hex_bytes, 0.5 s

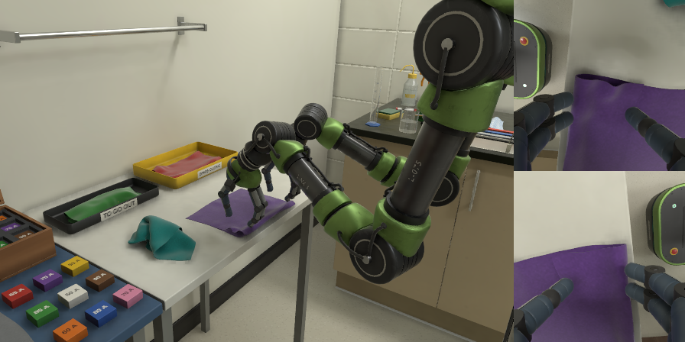R 78 503 1119, -5 100 3, 77 6 -63, 53, tips 0 -36 146, 12 34 147, -12 34 147. L -28 504 965, -5 100 3, -87 -6 49, 53, tips 0 36 146, 12 -34 147, -12 -34 147. Base. Camera 549, 1 37 93, 100 -2 0

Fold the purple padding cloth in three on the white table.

81696C87FA337E77FF7D48007DB80080081C80080081E80081A6918795EB7C37FD7D180080A8008007EF8008007D9800800800800
